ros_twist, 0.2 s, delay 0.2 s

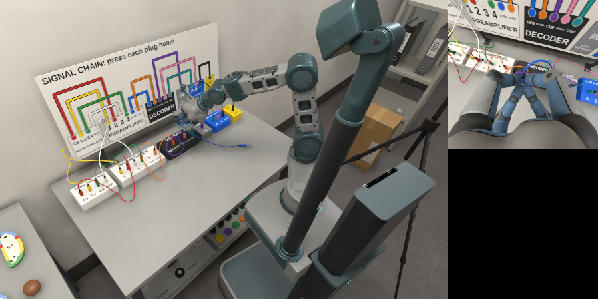R 577 228 222, 55 33 -77, -12 -87 -47, 6, tips 0 -16 156, 18 0 157, 0 9 153, -9 0 153. Base. Camera -282 600 965, 59 -41 -70, -53 -85 6

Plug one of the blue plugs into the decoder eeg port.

twist: {linear: {x: 0.034, y: 0.040, z: -0.134}, angular: {x: 0.03, y: -0.08, z: 0.03}}
gripper: {position: 0.000}
thumb: {thumb_x: 0.000, thumb_y: 0.000, thumb_z: 0.000}
index: {index_x: 0.000, index_y: 0.000, index_z: 0.000}
middle: {middle_x: 0.000, middle_y: 0.000, middle_z: 0.000}
ring: {ring_x: 0.000, ring_y: 0.000, ring_z: 0.000}
cmd_vel: {linear: {x: 0.000, y: 0.000}, angular: {z: 0.00}}
